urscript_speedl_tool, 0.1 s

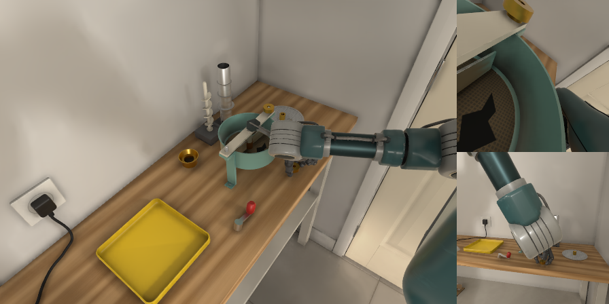R 157 625 552, -1 100 3, 65 -2 76, 33, tips 14 23 124, 24 71 125, 6 71 125, -10 42 57, -22 41 51. Base. Camera 640, -3 71 70, 100 4 0

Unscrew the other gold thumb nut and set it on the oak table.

speedl(in_tool([0.005, 0.000, -0.006, 0.00, 0.00, 0.00]), a=5)
rq_move(151)
set_thumb([0.000, 0.000, 0.000])
set_index([0.000, 0.000, 0.000])
set_middle([0.000, 0.008, 0.010])
set_ring([0.000, 0.000, 0.000])
set_little([-0.001, 0.004, 0.011])
set_base([0.000, 0.000, 0.00])
